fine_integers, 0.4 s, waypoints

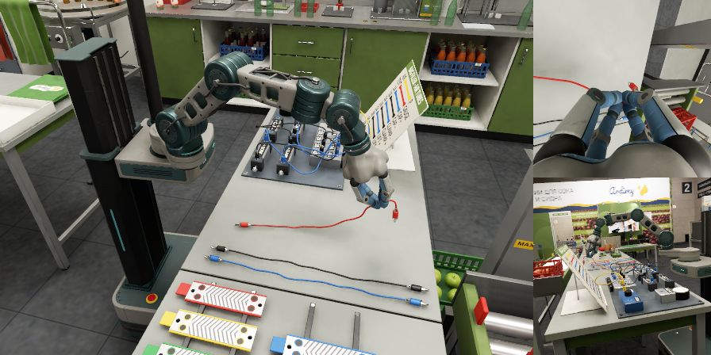R 722 -294 998, 43 2 -90, 68 -67 30, 2, tips 0 -10 158, 10 0 159, 0 11 161, -10 0 160. Base. Camera 572 -1043 1584, -14 80 -59, 99 17 -1
72190,-29353,99832,26637,11940,6150,202,0,-1002,15812,985,0,15907,0,1101,16098,-965,0,15973,0,0,0

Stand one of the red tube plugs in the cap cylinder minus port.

77926,-28631,95327,26479,11903,6502,0,0,217,15158,-934,0,14788,0,-1225,14742,1104,0,14791,-9,0,0
